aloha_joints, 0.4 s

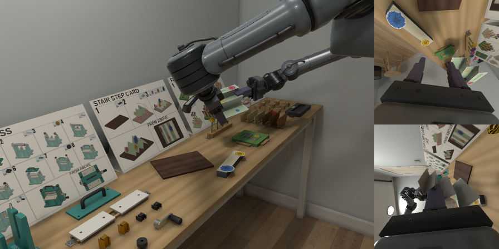R joints 18 55 -46 88 -19 37 -62, 511 -202 1028, 42 89 -15, 9 -21 -97, 0. L joints 56 34 -74 93 -58 -2 6, 467 16 1006, -2 -61 -79, 77 -51 38, 56. Torso joints 657. Base. Camera -124 979 1396, 57 -74 -35, -80 -60 -3
[0.979, 0.590, -1.295, 1.616, -1.005, -0.039, 0.113, 0.59, 0.318, 0.954, -0.798, 1.536, -0.335, 0.639, -1.078, 0.00, 0.657, 0.000, 0.000, 0.000]

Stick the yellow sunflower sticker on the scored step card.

[1.119, 0.359, -1.582, 1.505, -1.032, -0.213, -0.409, 0.59, 0.247, 0.968, -0.778, 1.460, -0.246, 0.655, -1.128, 0.00, 0.658, 0.000, 0.000, 0.000]
